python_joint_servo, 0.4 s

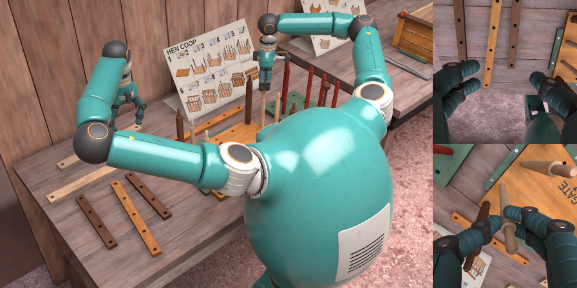R joints 98 65 -77 99 104 -89 -87, 464 -200 231, -3 3 -100, -79 62 4, 3, tips 0 -11 144, 12 6 145, -12 12 146. L joints 107 89 -79 104 -69 98 -46, 415 343 324, 0 1 -100, 9 -100 -1, 56, tips 0 37 146, 12 -36 147, -12 -36 147. Torso joints 481. Base. Camera -633 702 1179, 64 -41 -65, -54 -84 -1
right.servo_j([1.712, 1.138, -1.339, 1.734, 1.819, -1.549, -1.514])
right.gripper.move(0.003)
right.move_thumb(0.000, -0.011, 0.144)
right.move_index(0.012, 0.006, 0.145)
right.move_middle(-0.012, 0.012, 0.146)
left.servo_j([1.868, 1.547, -1.379, 1.811, -1.206, 1.709, -0.795])
left.gripper.move(0.056)
left.move_thumb(0.000, 0.037, 0.146)
left.move_index(0.012, -0.036, 0.147)
left.move_middle(-0.012, -0.036, 0.147)
torso.move(0.481)
base.move(0.000, 0.000, 0.000)

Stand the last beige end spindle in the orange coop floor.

right.servo_j([1.701, 1.122, -1.343, 1.740, 1.806, -1.533, -1.498])
right.gripper.move(0.000)
right.move_thumb(0.000, -0.004, 0.141)
right.move_index(0.012, 0.004, 0.144)
right.move_middle(-0.012, 0.002, 0.142)
left.gripper.move(0.055)
